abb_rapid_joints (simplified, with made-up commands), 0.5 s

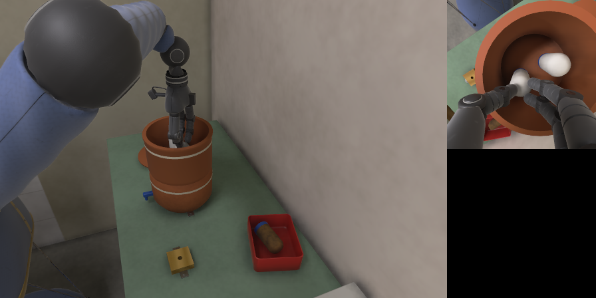R joints 135 19 -109 105 -76 40 119, 663 13 268, 0 1 -100, 57 82 1, 14, tips 0 -18 177, 15 20 180, -15 15 177. Torso joints 378. Base. Camera 477 -759 761, 32 76 -56, 92 -38 1
MoveAbsJ [135.0,18.8,-108.5,105.0,-75.8,40.0,119.4], v10, fine, tool0;
g_MoveTo 13.6;
Set_thumb [0.0,-18.3,176.6];
Set_index [15.2,20.3,179.8];
Set_middle [-15.2,15.4,177.3];
Set_torso [377.6];
Set_base [0.0,0.0,0.0];

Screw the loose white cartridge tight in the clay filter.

MoveAbsJ [137.1,18.4,-110.9,105.2,-73.4,41.4,118.8], v20, fine, tool0;
g_MoveTo 22.2;
Set_thumb [0.0,-22.3,176.6];
Set_index [15.2,19.7,177.6];
Set_middle [-15.2,26.6,180.4];
Set_base [-0.1,0.0,0.0];
